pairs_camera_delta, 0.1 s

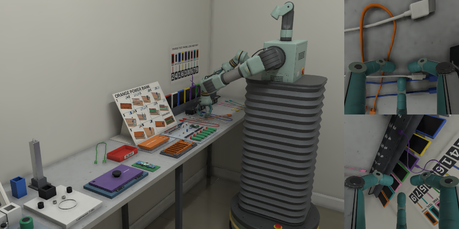R 319 -262 2374, -61 54 57, -58 -80 14, 36, tips 0 -26 133, 23 13 133, -23 13 133. L 224 15 2285, 0 96 28, -94 -10 34, 27, tips 0 21 133, 19 -11 133, -18 -10 132. Base. Camera 679, 0 -96 -29

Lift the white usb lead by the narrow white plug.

R: position x=+0 y=+0 z=+0 grip=+1 thumb thumb_x=+0 thumb_y=+0 thumb_z=+0 index index_x=+0 index_y=+0 index_z=+0 middle middle_x=+0 middle_y=+0 middle_z=+0 | L: position x=-1 y=-2 z=+12 rotation rx=+0.2 ry=+0.1 rz=+0.1 grip=+1 thumb thumb_x=+0 thumb_y=+0 thumb_z=+0 index index_x=+0 index_y=+0 index_z=+0 middle middle_x=+0 middle_y=+0 middle_z=+0 | base forward=+0 left=+0 turn_left=+0.0
